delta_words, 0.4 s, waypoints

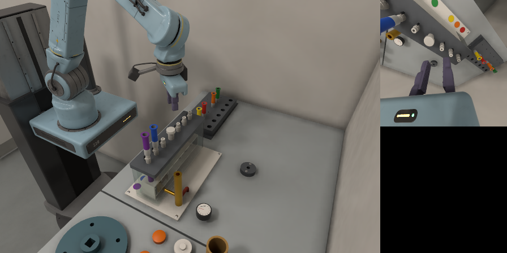R -50 394 621, 0 100 0, -36 0 93, 27. Camera 1464, 0 62 79, 100 0 0

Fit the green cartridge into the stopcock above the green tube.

R right 59 down 39 away 125 tipaway 0
